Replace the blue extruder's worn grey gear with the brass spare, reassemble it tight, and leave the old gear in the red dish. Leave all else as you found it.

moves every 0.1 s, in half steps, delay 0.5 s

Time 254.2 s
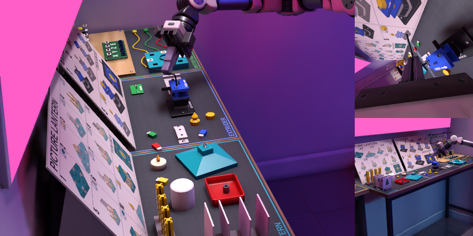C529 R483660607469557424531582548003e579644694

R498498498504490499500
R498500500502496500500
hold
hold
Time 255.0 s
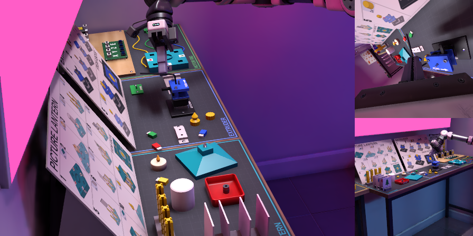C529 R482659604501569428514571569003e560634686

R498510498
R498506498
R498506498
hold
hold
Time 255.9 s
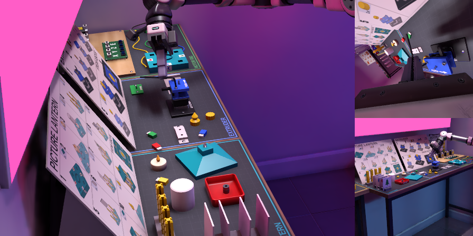C529 R481662604502570429515570569003e560635686

R501500506479500505500
R501500506475500506500e526544504
R503502507474498508500
R501502506476494508500
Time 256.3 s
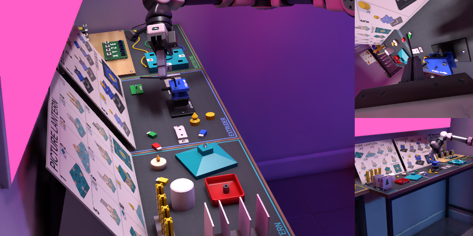C529 R481662604502569428514571569003e560635685

R501502504479492505500
R501502506485506504500
R503502509491520503500
R501502504496504501500
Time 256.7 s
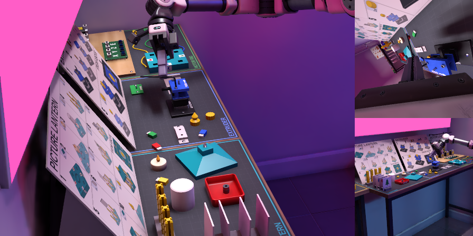C529 R482662605500557418512581557003e563642686

R500502498500480500500e470488487
R499504496502484500500
R500502500502504500500
hold
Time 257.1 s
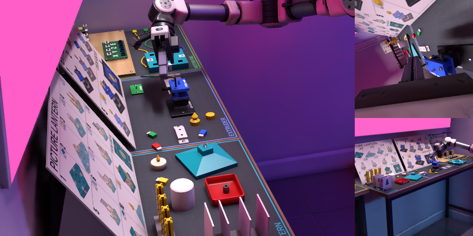C529 R482662606497546411509588546003e566650685

R500502502500506500500
hold
hold
hold
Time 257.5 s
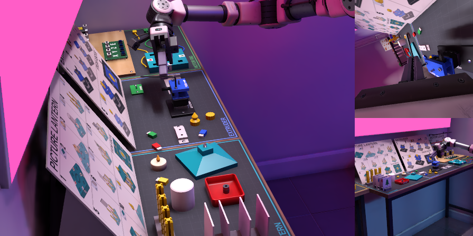C529 R482662606501545411507589545003e565651684

R501504504502514500500
R503504509502530500500
R504504511502538500500e562510531
R504506511502538500500e558504528
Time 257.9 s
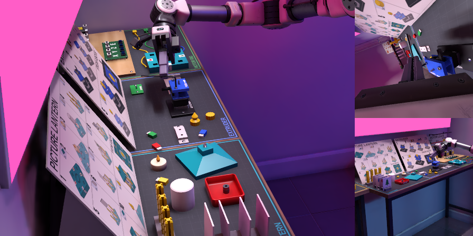C529 R482662606498545411509589545003e567652685

R504506511502538500500e555500525
R504506511500538500500e555496525
R504506511500538498500e551490525
R506506511502538498500
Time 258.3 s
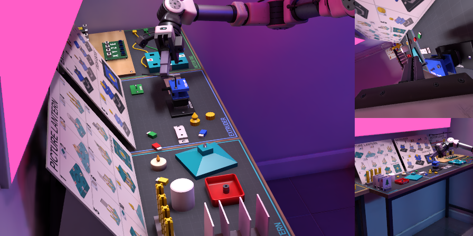C529 R482662607486545412514589543003e572653687

R506504511502538498500
R508504512502538498500
R509506510500538498500
R511506510500538498500
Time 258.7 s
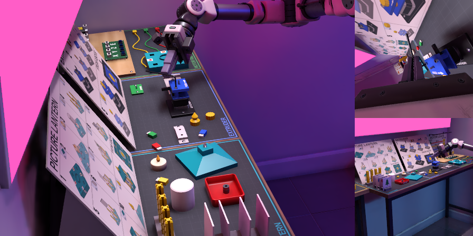C529 R483662609463545418525589538003e583654693

R511506508501536496500e523496508
R513506508501536496500e517522495
R513506506501538496500e513550482
R513506506499538496500e511566473
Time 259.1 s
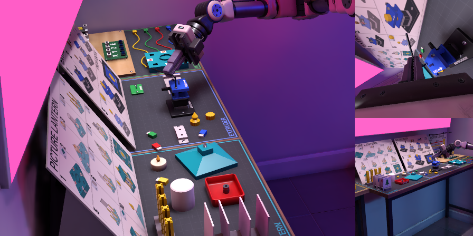C529 R484662610443545431534589531003e592650697

R513506506499538496500e503566468
R513506504498538498500e496564463
R513506504498540498500e488558462
R513506504499536496500
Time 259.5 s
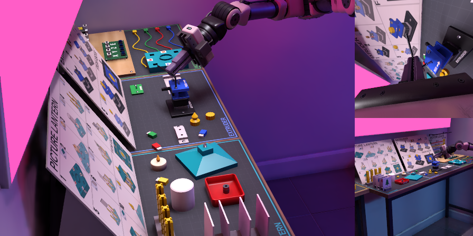C529 R486662612427545448540589521003e597650698

R510504504499524496500
hold
hold
hold
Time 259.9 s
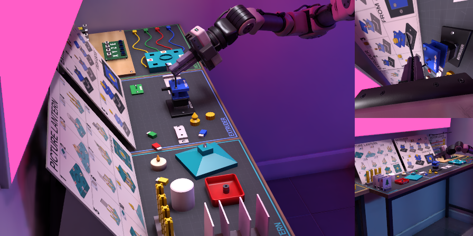C529 R487662612416544469544589510003e597664692

R506506503498514498500
R508506503498526498500
R510506504499534496500
R508504501499528496500e468520472
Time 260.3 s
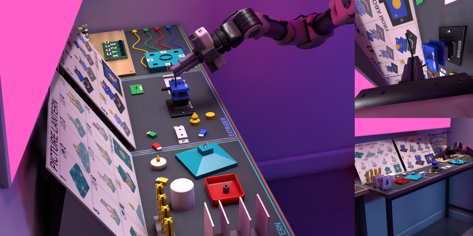C529 R488662613413545480545589504003e594670687

R502506502496500497500e502496502
R496506501496474497500e531474532
R494504501496474497500
R496504501500488498500
